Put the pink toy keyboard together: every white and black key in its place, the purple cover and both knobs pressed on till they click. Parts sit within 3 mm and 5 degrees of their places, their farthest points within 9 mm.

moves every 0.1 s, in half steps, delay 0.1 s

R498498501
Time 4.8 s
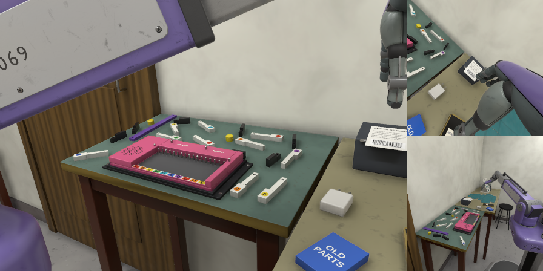C521 R563526350500600500543500590093t515490622i521603619m504605623r487605619l472601598e531484323

Rm500499500
Ri498500500m500485501r500493502l500498501
R500500500i496500500m500461494r500464501l501481507
Ri495500500m501442477r501442485l504457503
Rm502448466r503438464l509439482
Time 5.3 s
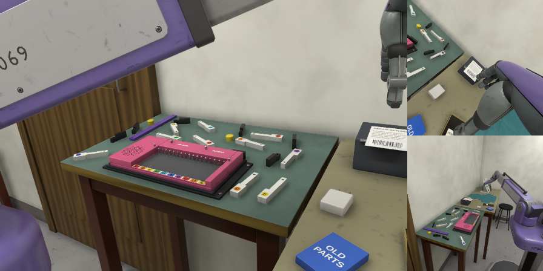C521 R563526350500600500543500590086t515490622i519603619m504579622r487584623l472591603e531484323

Rm502469470r504460461l509451468
Ri499500500m501488483r503483471l507473470
Rm501496493l503492483
Rm500499497
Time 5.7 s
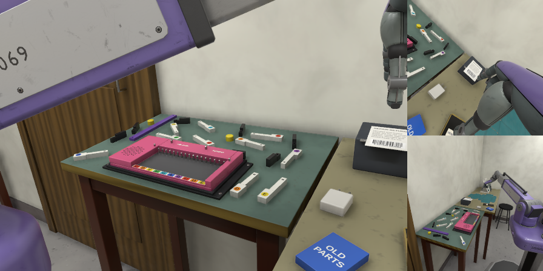C521 R563526350500600500543500590065t515490622i516603619m506537589r491532582l481534575e531484323

R498500501r500499497
Rl501500498e497498499
Rl501500499e499498498
Re499496498
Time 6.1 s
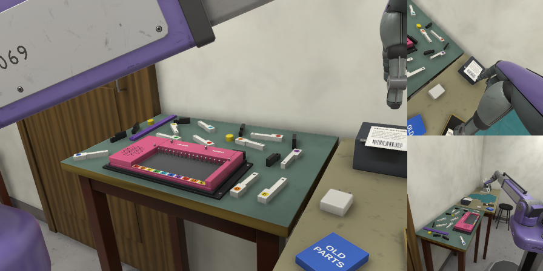C521 R563526350500600500543500590065t515490622i516603619m506536587r491531579l481532571e531484323

Re497494499
Re498494501
Re497494499
Re497494499
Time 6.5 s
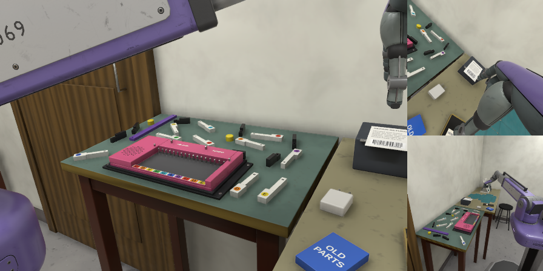C521 R563526350500600500543500590065t515490622i516603619m506536587r491531578l482532571e531483323

Re497494499
Re497492499
Re497494499
R500498500e498494501
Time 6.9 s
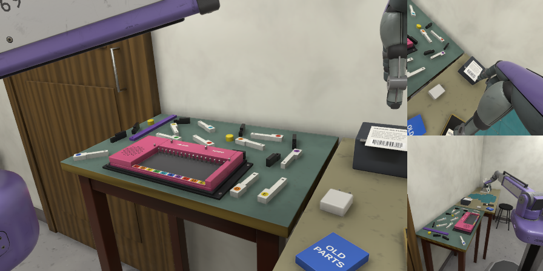C521 R563526350500600500543500590065t515490622i516603619m506536587r491531578l482532571e530482323

hold
hold
R497498499
hold
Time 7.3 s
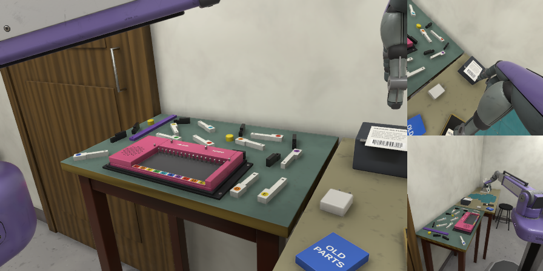C521 R563526350500600500543500590065t515490622i516603619m506536587r491531578l482532571e530481323

hold
hold
B496500500
B483502500
B468504500
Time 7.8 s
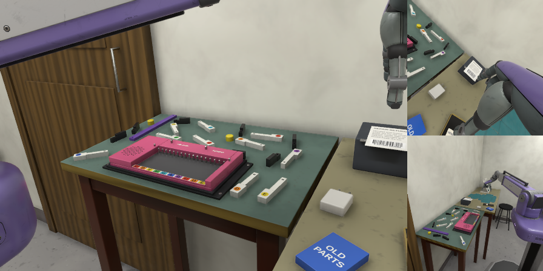C521 R563526350500600500543500590065t515490622i516603619m506536587r491531578l482532571e530481322

B456505500
R495496496 B454505500
B459504500
B474503500
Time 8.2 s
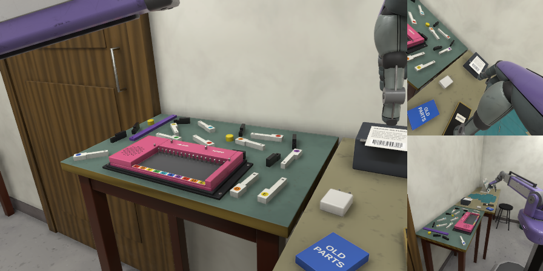C521 R554526335500600500543500590065t515490622i516603619m506536587r491531578l482532571e521481308

hold
hold
hold
hold
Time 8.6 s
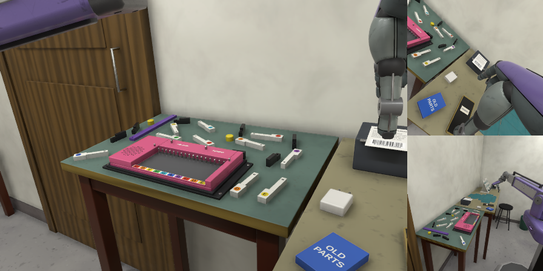C521 R551526330500600500543500590065t515490622i516603619m506536587r491531578l482532571e518481303

hold
hold
hold
R497504507500506500500t500501500
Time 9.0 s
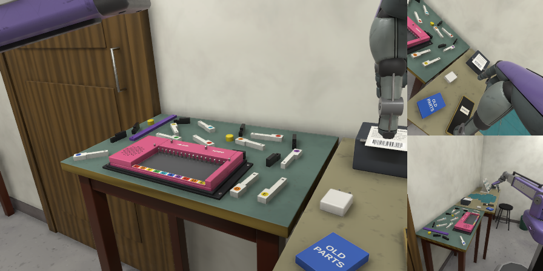C521 R551526330500600500543500590065t515490622i516603619m506536587r491531578l482532571e517481302

R492512514502514499500t500504500i500496501
R485528536502534499500t500508500i500493502
R476544556503552498500t500510500i499491503
R474554571502568496500t500511500
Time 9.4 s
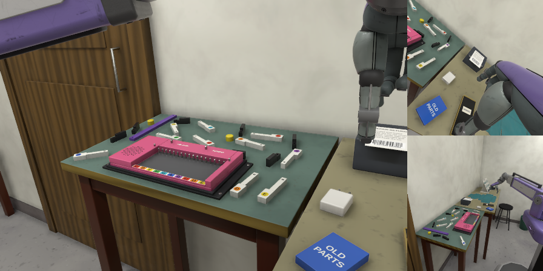C521 R549531334500600501557499582057t515496622i516598620m506536587r491531578l482532571e513484306

R475558580503576493500t500511500i500494502
R486558590503580493500t500511500i500493501
R494558594503578493500t500510500i500490502
R485558595502578492500t500507500i500490501
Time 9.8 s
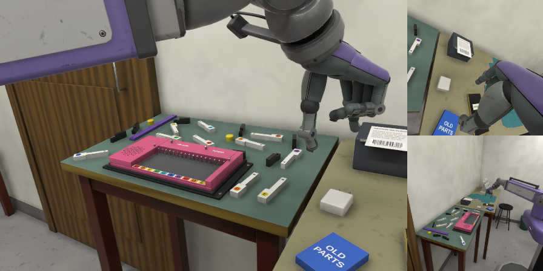C521 R545543351503600502590496542039t515509622i515590622m506536587r491531578l482532571e497494324

R467558590502578492500t500506500i500491501
R448558578499578491500i500491500
R440558569497580492500t500504500i500490500
R448556571497580492500t500505500i500491500
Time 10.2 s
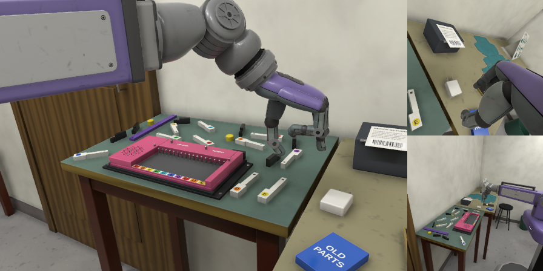C521 R538555368509600499599491490026t515516622i515578623m506536587r491531578l482532571e486505350

R462558574498576494500t500506500i500496500
R474560564498562494500t500507500i500496500
R482560550498548497500t500507500
R489556528500528500500t501508498i501485498m500499499r500500498l501500499
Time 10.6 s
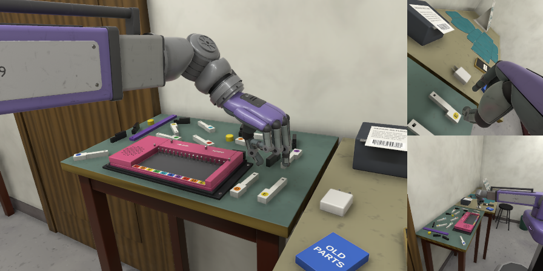C521 R530567381512599493582486445016t515522622i515571623m506536587r491531578l482532571e482517377

R496552509t500500499i500499500m501500500r500500499l501500500
R499536498t500502500i500499500m500500501
R499520498t499499501i499507501m500500501
R500508500
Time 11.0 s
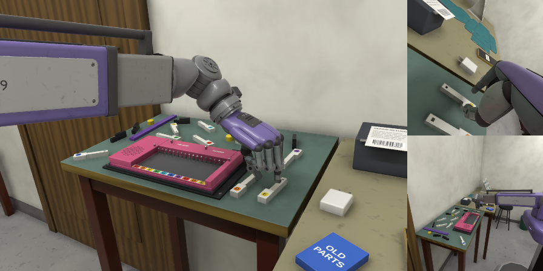C521 R529576384511599492577486438010t515526622i516566623m506536587r491531578l482532570e483525384

hold
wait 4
R501498497
hold
hold
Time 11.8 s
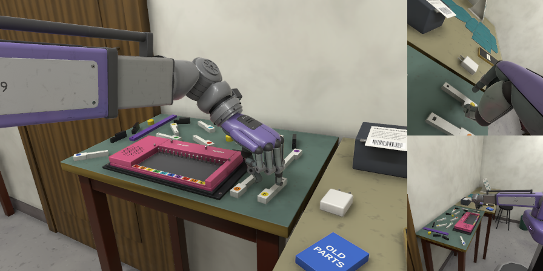C521 R529577384511599492578486438011t515526622i515569623m506536587r491531578l482532570e483526384

R499498498
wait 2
R499512498498502501500
R496524498
R496528498
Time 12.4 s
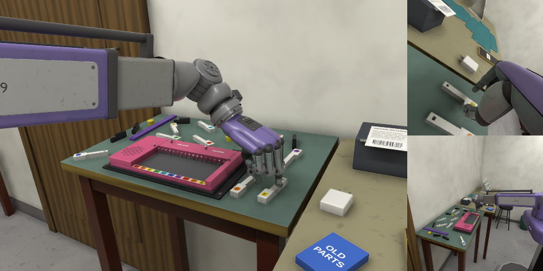C521 R529578383510599491577486438011t515526622i515569623m506536587r491531578l482532570e483527384

R499522498
R501512497
hold
hold
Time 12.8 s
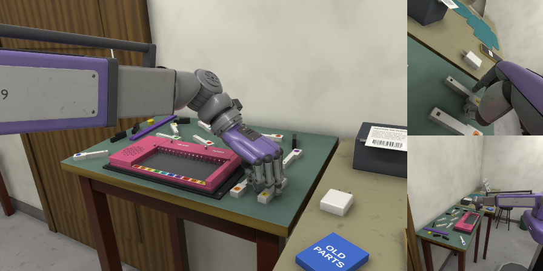C521 R529582383510599491577486438011t515526622i515569623m506536587r491531578l482532570e483531384

hold
Rt500505500i500494500
R500500500t500506500i501493499
Rt500506500
Rt500505500i500496500
Rt500501499i499503500
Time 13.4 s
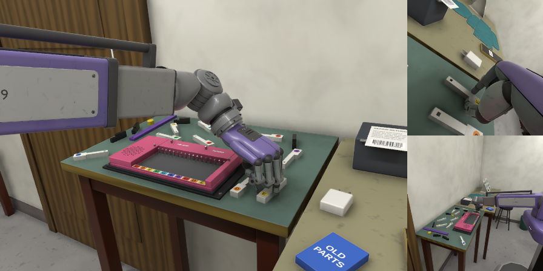C521 R529583383510599491577486438004t515531622i516563622m506536587r491531578l482532570e483531384

Rt501504498i500499500m500499497r500499497l501500498
Rm500498496r500499496l501499496
Rt501506499i501495499m500498496r500499496
Rt500505499m500498496r500499496l501499496
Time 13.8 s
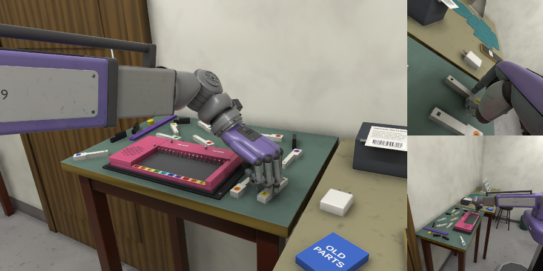C521 R529582383510599491577486438002t515533621i515565623m506535585r492531576l482532569e483531384

Rm500499496r500499496l501500497
Rr500499496
R499496498m500500497r500500497l501500498
R499490498m500500497r500500497
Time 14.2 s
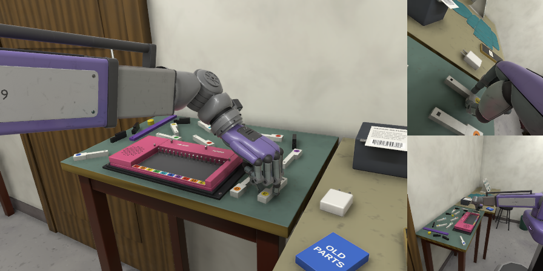C521 R529583383510599491577486438000t515534622i516564622m506534580r492530572l482531564e483531384

R497478499
R487456506499498498500
R469438515499496498500
R438436533499494498500
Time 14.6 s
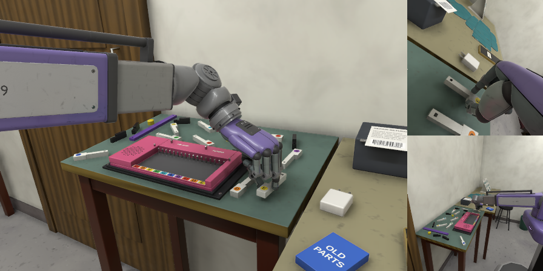C521 R528578384511599491577486438000t515533622i516564622m506534578r492530570l482531563e482527384

R411450547499490498500
R395472555498488497500
R397492554498488497500
R423512539497490499500
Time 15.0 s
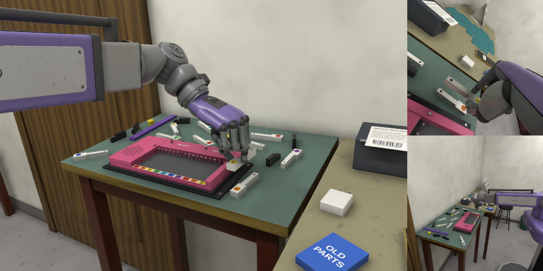C521 R512568392513599490581483443000t515534622i516564622m506534578r492530570l482531563e466519389

R452522526
R477524512
R492518503
R499508498500498500500
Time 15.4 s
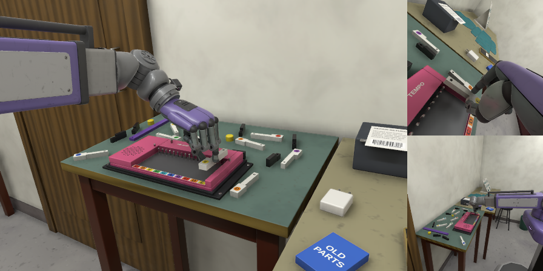C521 R501571398515598490583482447000t515534622i516564622m506534578r492530570l482531563e456523393

hold
hold
R500502500498502501500
R501506502494504502500
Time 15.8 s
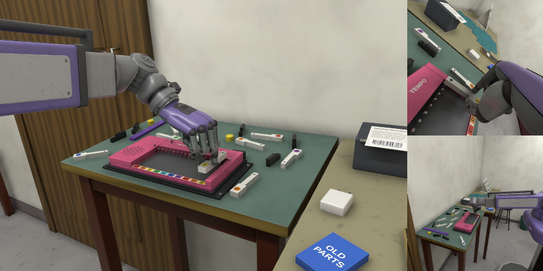C521 R500572398515598490583482448000t515534622i516564622m506534578r492530570l482531563e456523393

R501508502
R503508501
R502506499
R502506499500498500500
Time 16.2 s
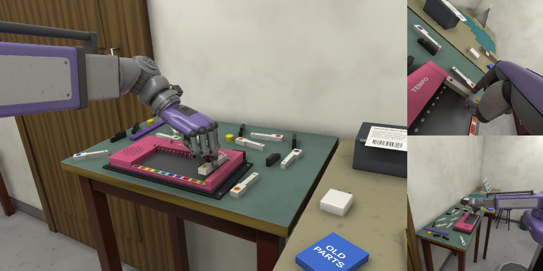C521 R500574398514598487583481447000t515534622i516564622m506534578r492530570l482531563e457525395

R502508499500496500500
R502508496500494500500
R502504496
Rt502504499
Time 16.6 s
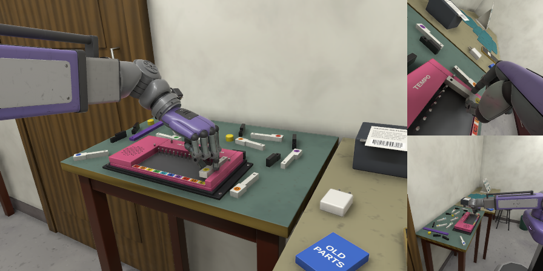C521 R501576398514598487584481449000t515534622i516564622m506534578r492530570l482531563e457527394

hold
hold
Rt500496500i500501500
hold
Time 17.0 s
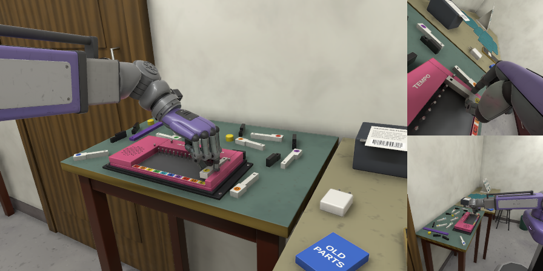C521 R501576398514598487584481450001t516533622i516564622m506534578r492530570l482531563e457527394

Rt500495501
Rt499495501i500501500
Ri501501500
Rt499497500
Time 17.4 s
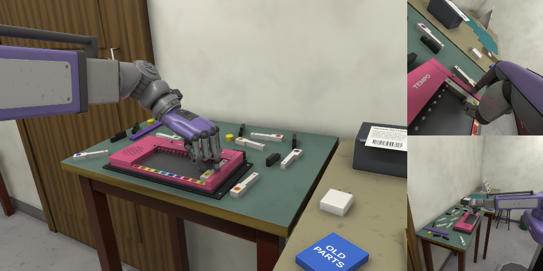C521 R501576398514598487584481450006t515528622i516565622m506534578r492530570l482531563e457527394

Rt499497499i500502500
Ri500502500
Rt499497500
Rt500498500
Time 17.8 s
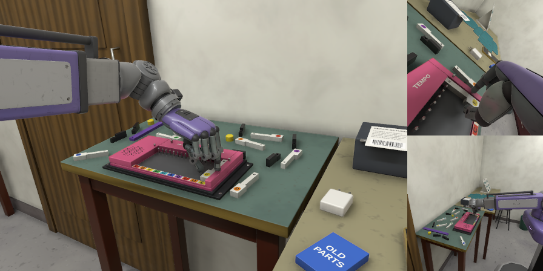C521 R501576398514598487584481450011t514524622i517566622m506534578r492530570l482531563e456527394

Ri501500500
Ri501499500
hold
R505496497501500502500t501503500i498504501m500503509r499502508l500502508
R512488492504502507500i498506501
R529482482513506517500t501507499i498501500m500501505r500501504l500501505
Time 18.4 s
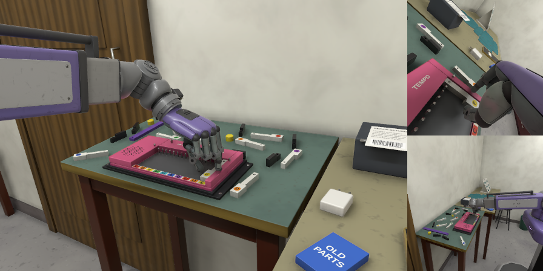C521 R501576398514598487584482449013t515524622i517569623m506535582r492530574l482531566e457526394

R554478466524512530500t500501500i499499500m500501503r500500502l500501503
R570488458531516537500
R570506458533516536500r500500501
R552518467527512528500
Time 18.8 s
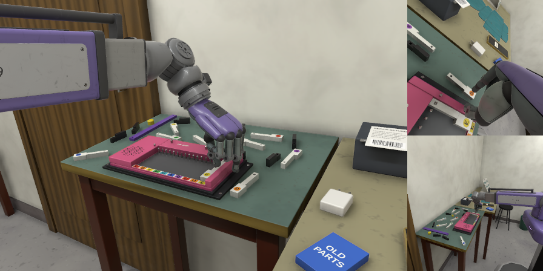C521 R512573392492600504581509441011t515526622i515569623m506536587r491531578l482532570e472518386

R528520480514506515500
R510512494506502506500
R502506499
hold
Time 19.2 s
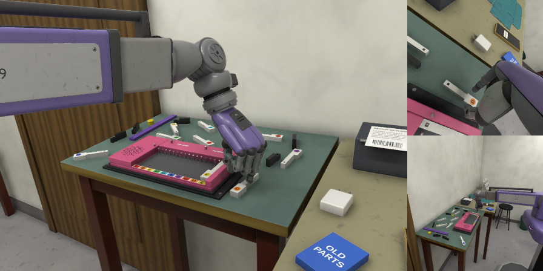C521 R517576390482597514577523440012t515526622i515569623m506536587r492531578l482533570e484518379

hold
R499498498
R499500498
R501514497
R501526497
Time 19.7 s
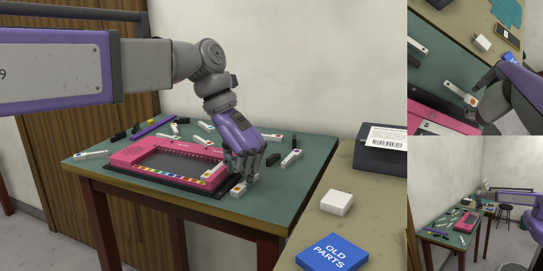C521 R517577389482597514577523440012t515526622i515569623m506536587r492531578l482533570e484518379

R502528499499502498500
R500522500
R499514498
hold
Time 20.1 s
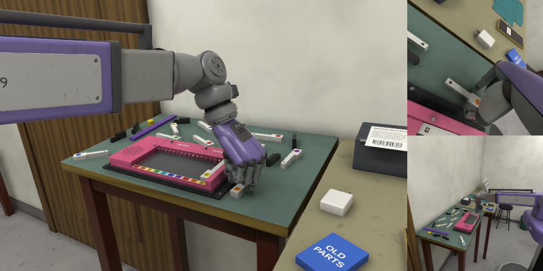C521 R517582389483598514576522439012t515526622i515569623m506536587r492531578l482533570e484523379

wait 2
Rt500504500i500495499
Rt500505500i500494499
Rt500505500
Rt500505500i500499500
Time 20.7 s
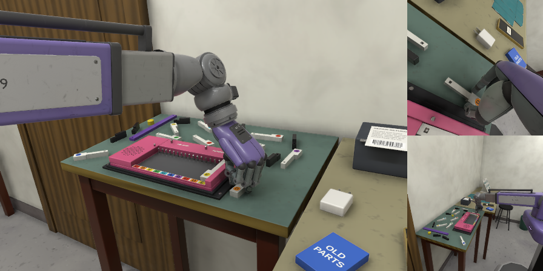C521 R517583389483598514576522439006t515529622i516564622m506536587r492531578l482533570e484523379

Rt500504500i500501500
Rt500499500i500503501
Rt500503499i500499500m500499499r500500498l501500499
Rt500504498m500498496r500499496l501499497
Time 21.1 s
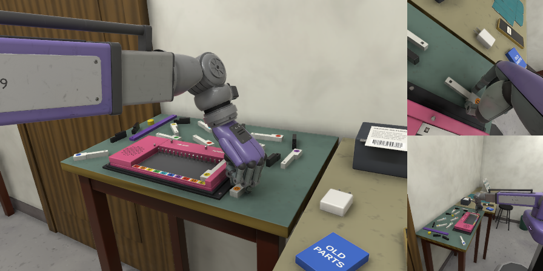C521 R517583389483598514576522439005t515531622i516565623m506536587r492531578l482533570e484523379

Rt500506498i500497499l501499496
Rt501506499i501496500m500498496r500499496l501499496
Rm500498496r500499496l501499496
Rt501504499m500499496r500499496
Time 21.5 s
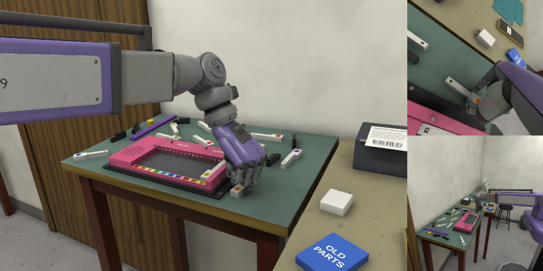C521 R517583389483598514576522439001t515534621i516565623m506534583r492530574l482531566e484523379

Ri500495499r500499496
R500498500t500504499m500500497
R500490500
R497476502
